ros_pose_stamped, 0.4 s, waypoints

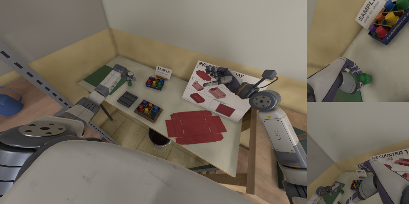R 572 -81 346, 3 96 -29, 100 -1 8, 96, tips 15 -12 123, 21 106 124, 4 106 125, -13 107 122, -28 104 102. L 673 461 54, 3 29 -96, -100 9 0, 19, tips 15 -29 125, 24 -63 126, 6 -63 126, -10 -40 66, -21 -39 59. Base. Camera 118 25 673, 54 20 -81, 35 -94 0
right_pose: {position: {x: 0.5723, y: -0.0808, z: 0.3456}, orientation: {x: -0.551, y: -0.582, z: -0.446, w: 0.398}}
right_gripper: {position: 0.0960}
right_thumb: {thumb_x: 0.0149, thumb_y: -0.0120, thumb_z: 0.1231}
right_index: {index_x: 0.0211, index_y: 0.1056, index_z: 0.1242}
right_middle: {middle_x: 0.0039, middle_y: 0.1063, middle_z: 0.1253}
right_ring: {ring_x: -0.0126, ring_y: 0.1067, ring_z: 0.1216}
right_little: {little_x: -0.0281, little_y: 0.1043, little_z: 0.1022}
left_pose: {position: {x: 0.6726, y: 0.4608, z: 0.0544}, orientation: {x: -0.666, y: 0.731, z: 0.100, w: 0.111}}
left_gripper: {position: 0.0190}
left_thumb: {thumb_x: 0.0146, thumb_y: -0.0289, thumb_z: 0.1250}
left_index: {index_x: 0.0242, index_y: -0.0627, index_z: 0.1262}
left_middle: {middle_x: 0.0064, middle_y: -0.0631, middle_z: 0.1256}
left_ring: {ring_x: -0.0098, ring_y: -0.0403, ring_z: 0.0658}
left_little: {little_x: -0.0211, little_y: -0.0395, little_z: 0.0591}
base: {forward: 0.0000, left: 0.0000, turn_left: 0.000}

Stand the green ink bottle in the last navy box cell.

right_pose: {position: {x: 0.5723, y: -0.0807, z: 0.3457}, orientation: {x: -0.551, y: -0.582, z: -0.446, w: 0.398}}
left_pose: {position: {x: 0.6725, y: 0.4610, z: 0.0613}, orientation: {x: -0.666, y: 0.731, z: 0.100, w: 0.110}}
left_gripper: {position: 0.0020}
left_thumb: {thumb_x: 0.0166, thumb_y: -0.0451, thumb_z: 0.1198}
left_index: {index_x: 0.0231, index_y: -0.0546, index_z: 0.1231}
left_middle: {middle_x: 0.0064, middle_y: -0.0572, middle_z: 0.1225}
left_ring: {ring_x: -0.0098, ring_y: -0.0403, ring_z: 0.0628}
left_little: {little_x: -0.0201, little_y: -0.0395, little_z: 0.0558}
base: {forward: 0.0000, left: 0.0002, turn_left: 0.000}
